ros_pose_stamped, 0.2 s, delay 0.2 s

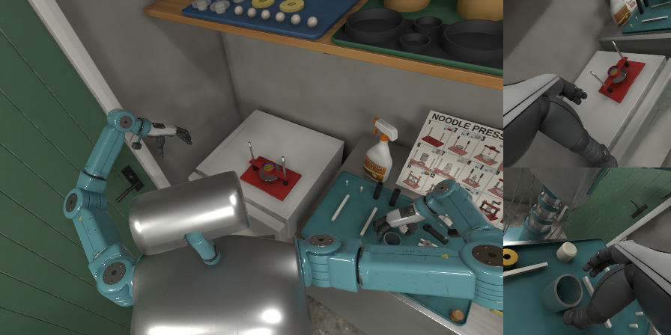R 212 -506 90, 0 0 -100, 17 98 0, 70, tips 15 4 124, 24 89 125, 6 90 125. L 552 198 271, 0 0 -100, -50 86 0, 96, tips 15 12 123, 21 -106 124, 4 -106 125. Base. Camera -199 -162 986, 65 8 -76, -5 -99 -15
right_pose: {position: {x: 0.2116, y: -0.5056, z: 0.0904}, orientation: {x: 0.087, y: 0.996, z: 0.000, w: 0.000}}
right_gripper: {position: 0.0701}
right_thumb: {thumb_x: 0.0151, thumb_y: 0.0044, thumb_z: 0.1243}
right_index: {index_x: 0.0237, index_y: 0.0893, index_z: 0.1254}
right_middle: {middle_x: 0.0059, middle_y: 0.0896, middle_z: 0.1252}
left_pose: {position: {x: 0.5521, y: 0.1978, z: 0.2712}, orientation: {x: 0.260, y: -0.966, z: 0.002, w: 0.001}}
left_gripper: {position: 0.0960}
left_thumb: {thumb_x: 0.0152, thumb_y: 0.0120, thumb_z: 0.1231}
left_index: {index_x: 0.0212, index_y: -0.1057, index_z: 0.1242}
left_middle: {middle_x: 0.0041, middle_y: -0.1062, middle_z: 0.1253}
base: {forward: 0.0000, left: 0.0000, turn_left: 0.000}

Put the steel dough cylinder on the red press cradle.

right_pose: {position: {x: 0.2017, y: -0.5040, z: 0.0632}, orientation: {x: 0.088, y: 0.996, z: 0.000, w: 0.000}}
right_index: {index_x: 0.0237, index_y: 0.0889, index_z: 0.1254}
right_middle: {middle_x: 0.0059, middle_y: 0.0898, middle_z: 0.1253}
left_pose: {position: {x: 0.5522, y: 0.1977, z: 0.2714}, orientation: {x: 0.260, y: -0.966, z: 0.002, w: 0.001}}
base: {forward: -0.0002, left: 0.0000, turn_left: 0.000}
